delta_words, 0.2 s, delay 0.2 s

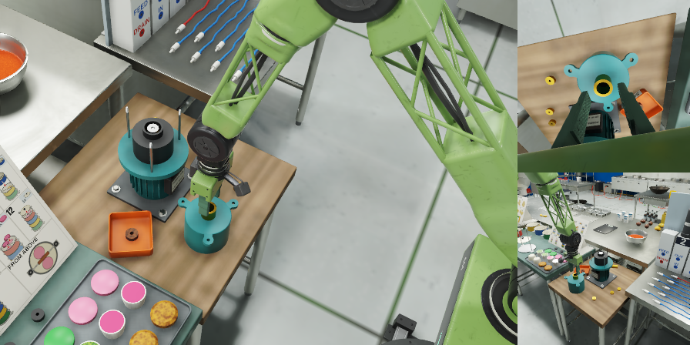R 21 1057 733, 0 100 0, -38 0 -92, 46. Base. Camera 1190, 10 78 62, 99 -12 0

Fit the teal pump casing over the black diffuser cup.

R down 10 tipaway 0 B500500500
